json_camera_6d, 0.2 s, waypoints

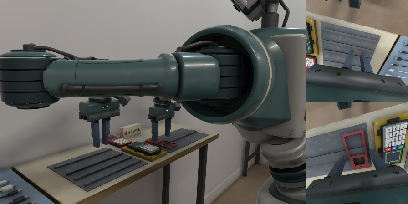R 33 135 974, -2 98 17, -64 12 -76, 71. L -153 116 711, -2 98 17, -65 12 -75, 21. Base. Camera 341, 2 -98 -17
{"right": {"position": [0.033, 0.135, 0.974], "rotation": [0.767, 0.128, -0.629, -0.642, 0.117, -0.758], "gripper": 0.071}, "left": {"position": [-0.153, 0.116, 0.711], "rotation": [0.761, 0.129, -0.636, -0.649, 0.120, -0.751], "gripper": 0.021}, "base": [0.000, 0.000, 0.000]}

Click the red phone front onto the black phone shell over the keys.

{"right": {"position": [0.033, 0.140, 0.975], "rotation": [0.767, 0.130, -0.629, -0.642, 0.114, -0.759], "gripper": 0.071}, "left": {"position": [-0.159, 0.113, 0.706], "rotation": [0.761, 0.128, -0.636, -0.648, 0.116, -0.753], "gripper": 0.021}, "base": [0.000, 0.000, 0.000]}
